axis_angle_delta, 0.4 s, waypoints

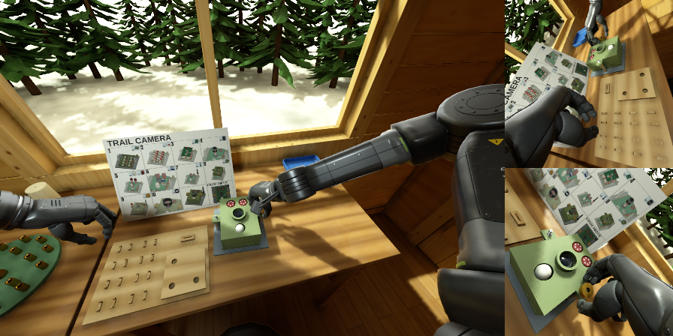R 430 -123 86, -1 -1 -100, 91 42 -1, 34, tips 15 22 124, 24 71 126, 6 72 125, -10 40 64, -21 38 58. L 378 289 172, 0 1 -100, -51 86 0, 13, tips 15 -33 125, 24 -61 126, 7 -61 126, -10 -41 66, -22 -39 59. Base. Camera 95 -19 566, 74 -17 -65, -22 -98 1

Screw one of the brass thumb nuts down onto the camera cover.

right position: 0.2 0.0 0.1; rotation: 0.02 -0.01 1.00 22.5; gripper: 3.4; thumb: 0.0 0.1 0.0; index: 0.0 0.0 0.0; middle: 0.0 0.0 0.0; ring: 0.0 0.1 0.2; little: 0.0 0.0 0.1
left position: 0.0 0.1 0.0; rotation: 0.74 -0.65 -0.14 0.2; gripper: 1.2; thumb: 0.0 0.0 0.0; middle: 0.0 0.0 0.0; ring: 0.0 0.0 -0.1; little: 0.0 0.0 0.0
base: 0.0 0.0 0.0
